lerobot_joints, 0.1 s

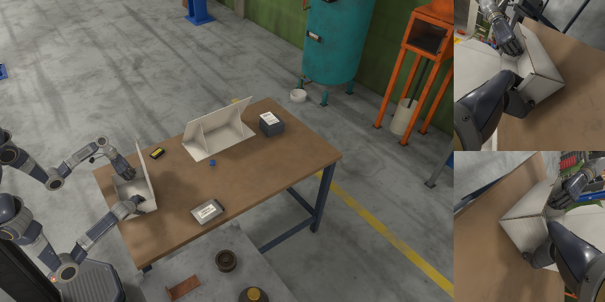R joints 37 19 -53 89 43 -63 -86, 515 -79 820, 51 -4 -86, 3 100 -3, 4, tips 16 33 124, 21 52 125, 5 51 125, -12 50 120, -27 48 109. L joints 17 25 -9 77 47 -89 -102, 526 160 835, 35 -6 -93, 2 100 -6, 7, tips 13 -36 122, 20 -58 124, 4 -59 123, -13 -60 121, -28 -61 109. Torso joints 604. Base. Camera 419 -1184 2186, 34 64 -69, 86 -50 -4
{"right_j1.pos": 36.6, "right_j2.pos": 19.3, "right_j3.pos": -52.8, "right_j4.pos": 88.5, "right_j5.pos": 43.0, "right_j6.pos": -63.4, "right_j7.pos": -86.0, "right_grip.pos": 4, "right_thumb_x.pos": 16.4, "right_thumb_y.pos": 32.8, "right_thumb_z.pos": 123.6, "right_index_x.pos": 20.9, "right_index_y.pos": 52.1, "right_index_z.pos": 124.6, "right_middle_x.pos": 5.3, "right_middle_y.pos": 50.5, "right_middle_z.pos": 124.8, "right_ring_x.pos": -12.4, "right_ring_y.pos": 50.0, "right_ring_z.pos": 119.9, "right_little_x.pos": -27.0, "right_little_y.pos": 48.2, "right_little_z.pos": 109.0, "left_j1.pos": 17.3, "left_j2.pos": 25.1, "left_j3.pos": -8.8, "left_j4.pos": 77.3, "left_j5.pos": 47.0, "left_j6.pos": -89.1, "left_j7.pos": -101.9, "left_grip.pos": 8, "left_thumb_x.pos": 13.3, "left_thumb_y.pos": -36.2, "left_thumb_z.pos": 121.6, "left_index_x.pos": 20.1, "left_index_y.pos": -57.8, "left_index_z.pos": 123.6, "left_middle_x.pos": 4.4, "left_middle_y.pos": -59.4, "left_middle_z.pos": 123.4, "left_ring_x.pos": -12.5, "left_ring_y.pos": -60.5, "left_ring_z.pos": 120.5, "left_little_x.pos": -27.7, "left_little_y.pos": -60.9, "left_little_z.pos": 109.1, "t1.pos": 604.1, "forward.pos": 0.0, "left.pos": 0.0, "turn_left.pos": 0.0}

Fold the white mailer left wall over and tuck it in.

{"right_j1.pos": 36.4, "right_j2.pos": 19.4, "right_j3.pos": -52.7, "right_j4.pos": 88.2, "right_j5.pos": 43.4, "right_j6.pos": -63.1, "right_j7.pos": -86.0, "right_grip.pos": 0, "right_thumb_x.pos": 15.6, "right_thumb_y.pos": 61.6, "right_thumb_z.pos": 110.7, "right_index_x.pos": 20.3, "right_index_y.pos": 47.7, "right_index_z.pos": 123.1, "right_middle_x.pos": 5.1, "right_middle_y.pos": 38.4, "right_middle_z.pos": 117.8, "right_ring_x.pos": -11.8, "right_ring_y.pos": 46.0, "right_ring_z.pos": 117.8, "right_little_x.pos": -26.2, "right_little_y.pos": 46.1, "right_little_z.pos": 108.2, "left_j1.pos": 17.1, "left_j2.pos": 25.0, "left_j3.pos": -8.8, "left_j4.pos": 74.3, "left_j5.pos": 47.2, "left_j6.pos": -87.5, "left_j7.pos": -103.2, "left_grip.pos": 0, "left_thumb_x.pos": 19.9, "left_thumb_y.pos": -63.2, "left_thumb_z.pos": 109.6, "left_index_x.pos": 20.0, "left_index_y.pos": -44.9, "left_index_z.pos": 118.7, "left_middle_x.pos": 4.7, "left_middle_y.pos": -52.2, "left_middle_z.pos": 120.4, "left_ring_x.pos": -12.0, "left_ring_y.pos": -55.9, "left_ring_z.pos": 118.9, "left_little_x.pos": -27.4, "left_little_y.pos": -59.6, "left_little_z.pos": 108.9, "t1.pos": 603.5, "forward.pos": 0.0, "left.pos": 0.0, "turn_left.pos": 0.0}
